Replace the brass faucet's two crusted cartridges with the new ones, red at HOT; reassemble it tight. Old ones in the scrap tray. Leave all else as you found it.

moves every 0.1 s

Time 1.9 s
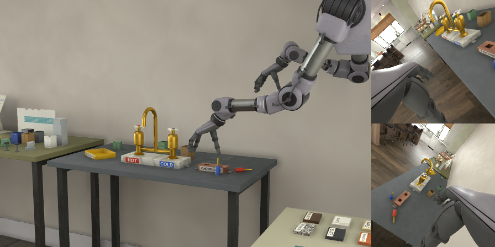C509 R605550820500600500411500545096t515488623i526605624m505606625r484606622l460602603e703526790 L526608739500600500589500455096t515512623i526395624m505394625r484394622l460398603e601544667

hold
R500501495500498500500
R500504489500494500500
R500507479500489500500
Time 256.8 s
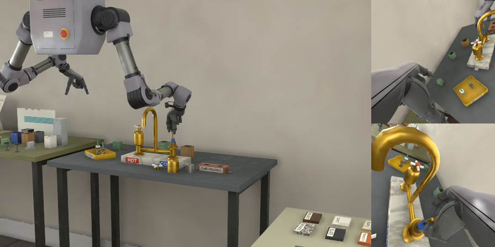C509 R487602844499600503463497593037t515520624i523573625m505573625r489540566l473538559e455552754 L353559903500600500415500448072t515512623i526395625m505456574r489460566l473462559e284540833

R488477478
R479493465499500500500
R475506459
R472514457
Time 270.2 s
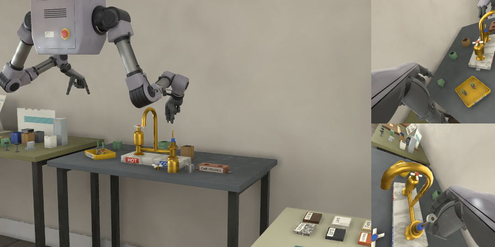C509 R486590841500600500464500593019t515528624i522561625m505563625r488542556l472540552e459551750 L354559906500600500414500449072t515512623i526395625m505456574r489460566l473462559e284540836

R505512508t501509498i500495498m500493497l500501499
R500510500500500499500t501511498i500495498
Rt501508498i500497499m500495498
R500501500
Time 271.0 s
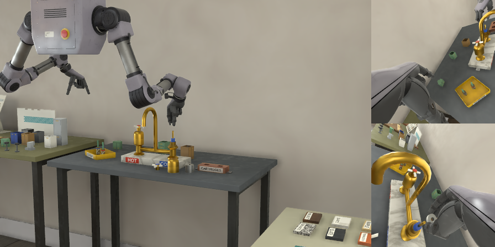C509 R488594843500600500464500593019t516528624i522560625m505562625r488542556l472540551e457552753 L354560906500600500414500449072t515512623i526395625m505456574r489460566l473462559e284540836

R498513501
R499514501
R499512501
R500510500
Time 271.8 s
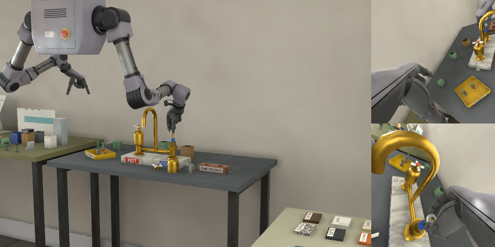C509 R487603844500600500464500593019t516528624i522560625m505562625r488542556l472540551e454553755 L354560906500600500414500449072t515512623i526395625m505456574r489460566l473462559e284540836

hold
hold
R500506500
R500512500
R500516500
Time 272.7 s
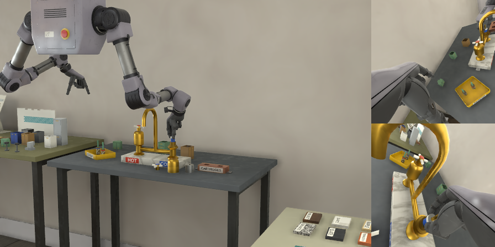C509 R487611844500600500464500593019t516528624i522560625m505562625r488542556l472540551e452553757 L354560906500600500414500449072t515512623i526395625m505456574r489460566l473462559e284540836

hold
Rt500510498
Rt500511498i500496499m500495498
Rt500509498i500497499m500496498
Rt500503500i500499500m500498500
Rt500499500i500501500m500501500
hold
Rt500499500i500501500m500501500
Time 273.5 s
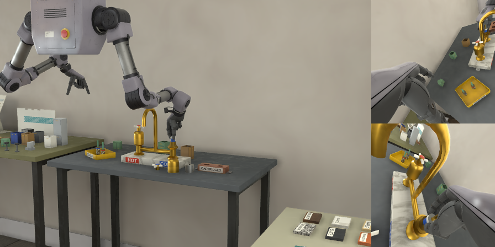C509 R487611844500600500464500593021t515526625i522561625m505563625r488542556l472540551e452553757 L354560906500600500414500449072t515512623i526395625m505456574r489460566l473462559e284540836

Ri500501500m500501500
Rt500497500i500503500m500503500
Rt500494499i501509500m500507500r500499503l500499502
Rt500491499i501512500m500510500r500499505l501498505
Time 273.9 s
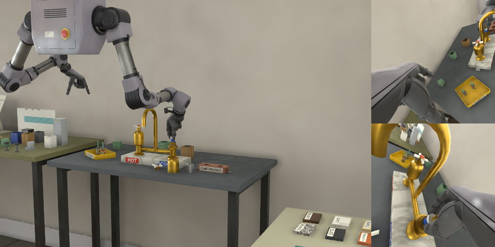C509 R487611844500600500464500593027t515523625i522565625m505567625r488542557l472540551e452553757 L354560906500600500414500449072t515512623i526395625m505456574r489460566l473462559e284540836

Rt500490499i501513500m500512500r500499505l501497506
Rt500491500i501511500m500511500r500499506l500498505
Rt500495500r500499505l500499504
hold
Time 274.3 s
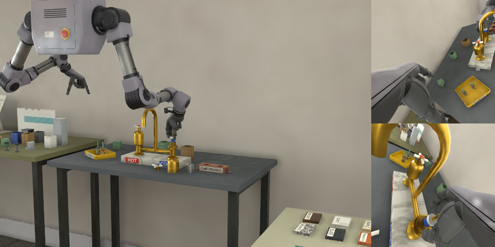C509 R487611844500600500464500593052t515513624i523580625m505580625r489540564l473537558e452553757 L354560906500600500414500449072t515512623i526395625m505456574r489460566l473462559e284540836

hold
R500499500i500501500r500500501
R500494500
R500487500
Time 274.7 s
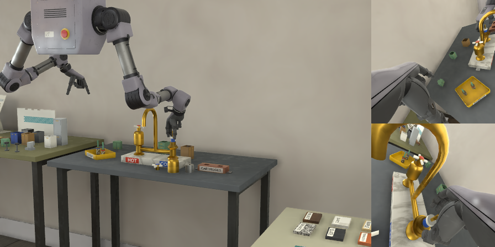C509 R487610844500600500464500593054t515512624i524581625m505581625r489540566l473537559e453553757 L354560906500600500414500449072t515512623i526395625m505456574r489460566l473462559e284540836

R500476500
R501468498
R506473487
R513486475
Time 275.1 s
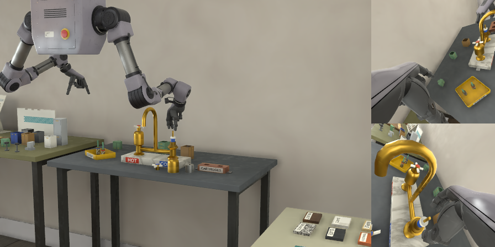C509 R489598840500600500464500593054t515512624i524581625m505581625r489540566l473537559e456552752 L354559906500600500414500449072t515512623i526395625m505456574r489460566l473462559e284540836

R518502465
R520514462
R520520461
R521523460
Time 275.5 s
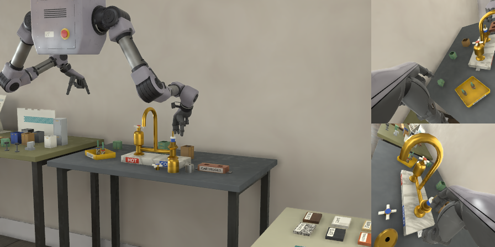C509 R497604824500600500464500593054t515512624i524581625m505581625r489540566l473537559e467543735 L354560906500600500414500449072t515512623i526395625m505456574r489460566l473462559e284540836

R521525464
R522529466
R519534472
R516538480
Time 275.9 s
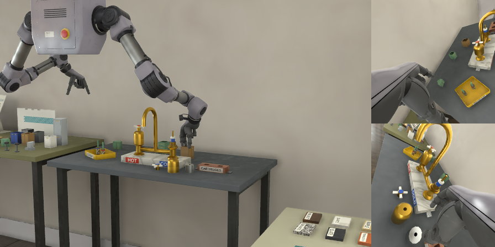C509 R506618810500600500464500593054t515512624i524581625m505581625r489540566l473537559e472537729 L354560906500600500414500449072t515512623i526395625m505456574r489460566l473462559e284540836

R510541488
R506541494
R501531498
R500518500
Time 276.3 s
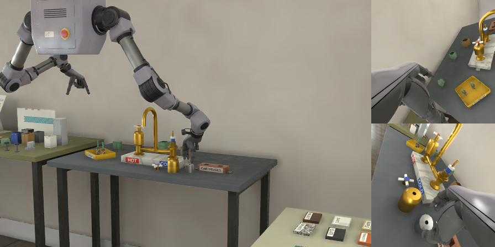C509 R508633808500600500464500593054t515512624i524581625m505581625r489540566l473537559e470543738 L354559906500600500414500449072t515512623i526395625m505456574r489460566l473462559e284540836

R500508500
R500502500
hold
hold
R500504500
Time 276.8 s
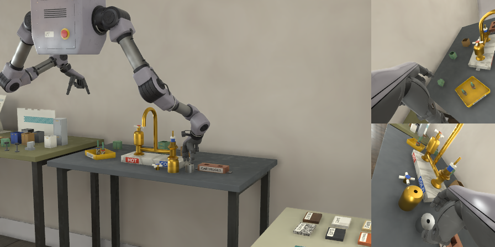C509 R508634808500600500464500593054t515512624i524581625m505581625r489540566l473537559e469543740 L354560906500600500414500449072t515512623i526395625m505456574r489460566l473462559e284540836

R501508499
R501513500
R501516500
R500514500
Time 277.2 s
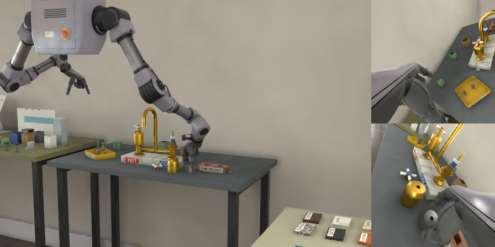C509 R509639808500600500464500593054t515512624i524581625m505581625r489540566l473537559e469545745 L354560906500600500414500449072t515512623i526395625m505456574r489460566l473462559e284540836

R499510500
R500505500
hold
hold
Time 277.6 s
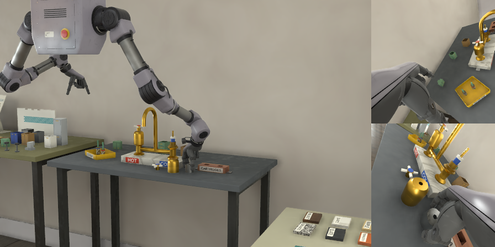C509 R508642808500600500464500593054t515512624i524581625m505581625r489540566l473537559e469546747 L354560906500600500414500449072t515512623i526395625m505456574r489460566l473462559e284540836

hold
Rt500502500i500498500m500499500
Rt500506500i500495500m500495500
hold
Ri500495500m500495500
Rt500504500i500495500m500496500
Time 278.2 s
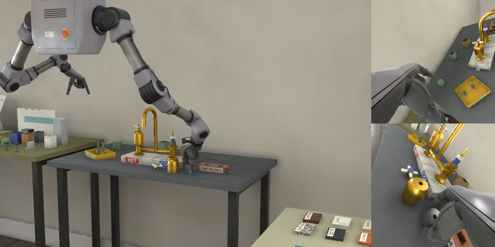C509 R508642808500600500464500593044t515517624i523576625m505576625r489540566l473537559e469546747 L354560906500600500414500449072t515512623i526395625m505456574r489460566l473462559e284540836

Ri500495500m500496500
Rt500503500i500496500m500496500
Rt500503500i500496500m500496500
Rt500499500i500501500m500501500
Rt500509499i500496499m500497499r500500499l500500499
Rt501519496i499492498m500492497r500500497l500500498
Rt502526493i499488497m500488496l500500497
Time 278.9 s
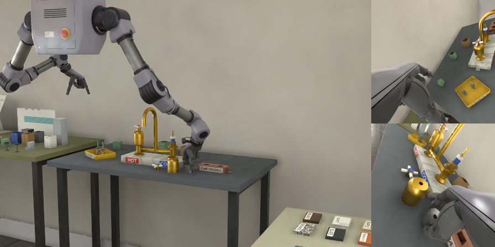C509 R508642808500600500464500593035t515521624i523571625m505572625r489540565l473537558e469546747 L354560906500600500414500449072t515512623i526395625m505456574r489460566l473462559e284540836

R500499500t502524493i499488497r500500497
R500493500t502524493i499486497m500487496r500500497l500500498
R500484500m500486496l500500498
R500472501r500500497l500500498
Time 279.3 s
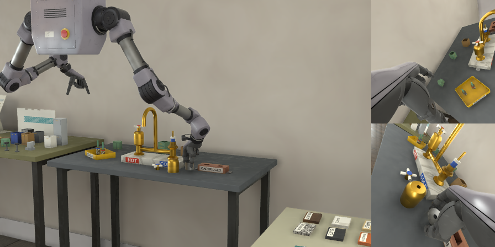C509 R508639808500600500464500593034t515522624i523570625m505572625r489540561l473537555e469545744 L354559906500600500414500449072t515512623i526395625m505456574r489460566l473462559e284540836

R499461503i499487497m500487496l500501498
R497453509r500501497l500501498
R494451515
R491452523
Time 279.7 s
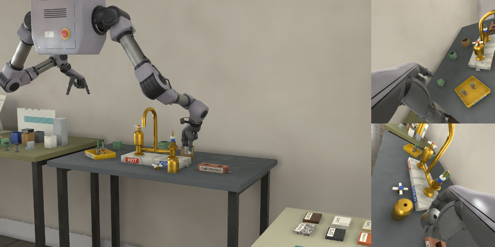C509 R507617812500600500464500593034t515522624i523570625m505572625r488541558l473538553e472539732 L354560906500600500414500449072t515512623i526395625m505456574r489460566l473462559e284540836

R488457529t503524493r500501498l500501499
R486463536
R484468540
R484472541r500501499l500501499
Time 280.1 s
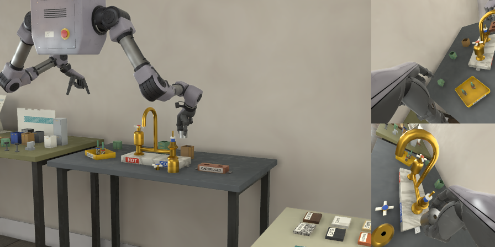C509 R500602828500600500464500593034t515522624i523570625m505571625r488542556l472539552e470542737 L354560906500600500414500449072t515512623i526395625m505456574r489460566l473462559e284540836

R485476538
R488481530
R492488519
R497495508
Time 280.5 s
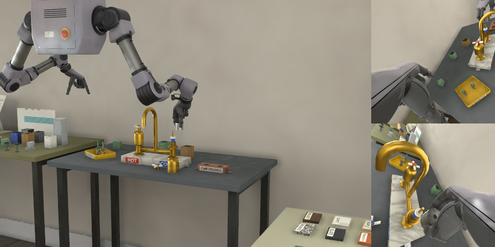C509 R496595839500600500464500593034t515522624i523570625m505571625r488543555l472540551e466547748 L354559906500600500414500449072t515512623i526395625m505456574r489460566l473462559e284540836

R499498503
hold
hold
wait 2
R496500502
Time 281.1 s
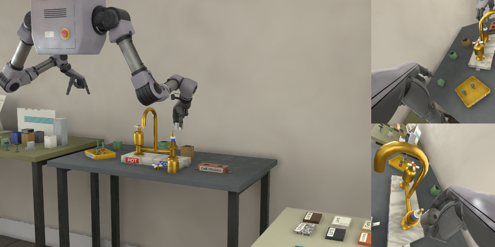C509 R495595840500600500464500593034t515522624i523570625m505571625r488543555l472540551e465548749 L354560906500600500414500449072t515512623i526395625m505456574r489460566l473462559e284540836

R490500505
R483502508
R480506510
R485514507
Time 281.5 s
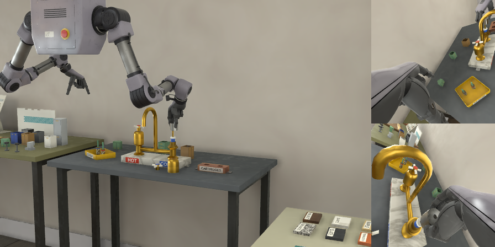C509 R488597843500600500464500593034t515522624i523570625m505571625r488543555l472540551e458551752 L354560906500600500414500449072t515512623i526395625m505456574r489460566l473462559e284540836

R494520503
R499519501
R500515500
R500511500
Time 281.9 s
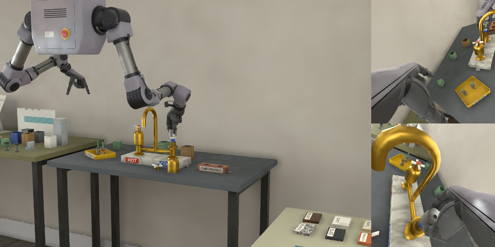C509 R487605843500600500464500593034t515522624i523570625m505571625r488543555l472540551e454553755 L354559906500600500414500449072t515512623i526395625m505456574r489460566l473462559e284540836

R500509500
R501505500
hold
hold
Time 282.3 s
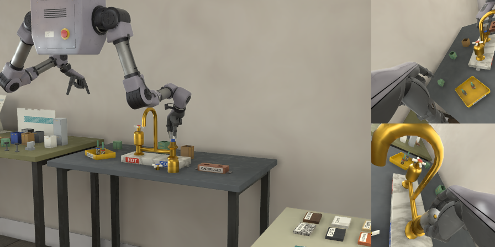C509 R488607843500600500464500593034t515522624i523570625m505571625r488543555l472540551e454553755 L354560906500600500414500449072t515512623i526395625m505456574r489460566l473462559e284540836

hold
hold
hold
R500499501
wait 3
R500503500
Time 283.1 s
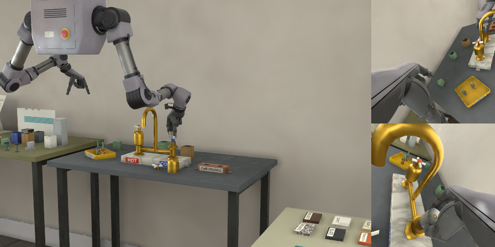C509 R488607843500600500464500593034t515522624i523570625m505571625r488543555l472540551e454553755 L354560906500600500414500449072t515512623i526395625m505456574r489460566l473462559e284540836

R500507501
R500509501
R500510500
R500510500
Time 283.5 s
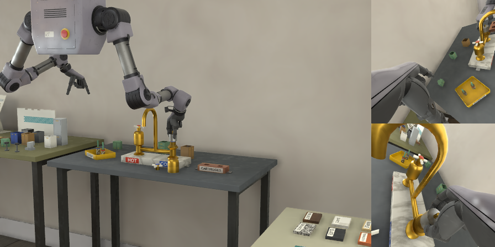C509 R488611844500600500464500593034t515522624i523570625m505571625r488543555l472540551e453553757 L354560906500600500414500449072t515512623i526395625m505456574r489460566l473462559e284540836

R500508500500503500500
R500504500500521500500
R500502500500541500500
R500502500500551500500
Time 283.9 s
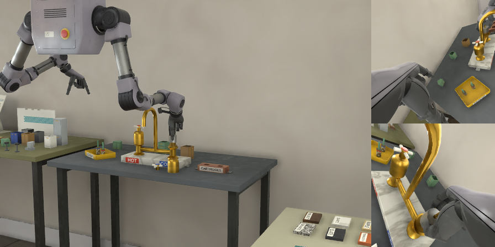C509 R487612844499600500504500600034t516522624i523570625m505571625r488543555l472540551e445555754 L354560906500600500414500449072t515512623i526395625m505456574r489460566l473462559e284540836

R500502500500547499500
R500501499500529499500
R500501499500512499500
hold
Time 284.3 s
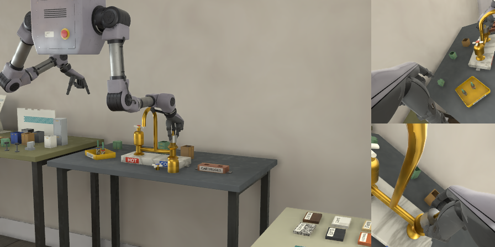C509 R487612844500600500539500592034t515522624i523570625m505571625r488543555l472540551e433556756 L354560906500600500414500449072t515512623i526395625m505456574r489460566l473462559e284540836

hold
Rt501519496i499491498m500491498
Rt500507499i500497499m500497499
Rt500499500i500501500m500501500
hold
Rt500499500i500501500
R500501499500497500500m500501500
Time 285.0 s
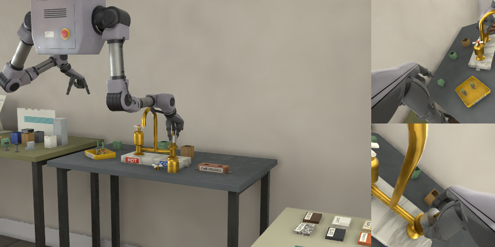C509 R488612844500600500538500592038t515520624i523572625m505573625r488543555l472540551e432556756 L354560906500600500414500449072t515512623i526395625m505456574r489460566l473462559e284540836

R500500499500480500500t500497500i500503500m500503500
R500500500500462500500t500494500i501507500m500507500r500499503l500499502
R502499500500453500500t500491500i501512500m500511500r500497506l500499504
R502499503500455501500t500490500i501511500m500511500r500498508l500499504
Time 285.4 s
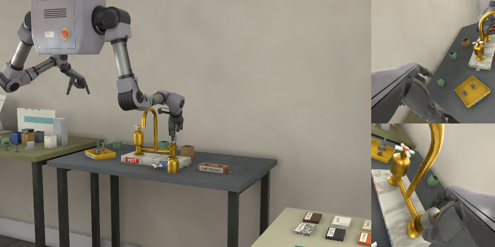C509 R488613843501600500485500599054t515513624i524582625m505582625r489541560l473539554e445555754 L354560906500600500414500449072t515512623i526395625m505456574r489460566l473462559e284540836

R509501519500472501500t500490500i501510500m500510500r500498506l500499505
R513503531t500490500i501509500m500509500r500500504l500499504
R499501519r500500503l500499503
R482500498t500496500
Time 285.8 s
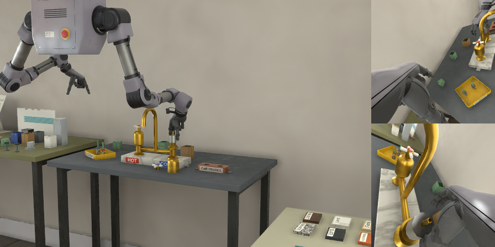C509 R489613851500600500469500595078t513499624i525592625m505593625r489540565l473538559e452554766 L354559906500600500414500449072t515512623i526395625m505456574r489460566l473462559e284540836

R473501493l500500501
R473501502t504502501
R477500515t505505501
R483500524t503509501
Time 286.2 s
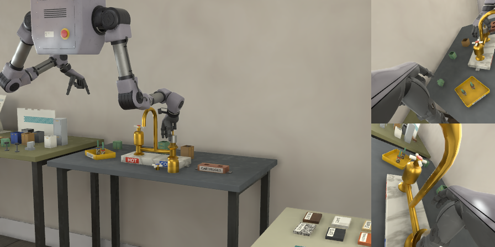C509 R480614851500600499469501595084t517493623i525592625m505593625r489540566l473538559e444555765 L354560906500600500414500449072t515512623i526395625m505456574r489460566l473462559e284540836

R499499528501500500500t500510501
R516499525t497509501
R527499511t494506501
R530499496t493501500
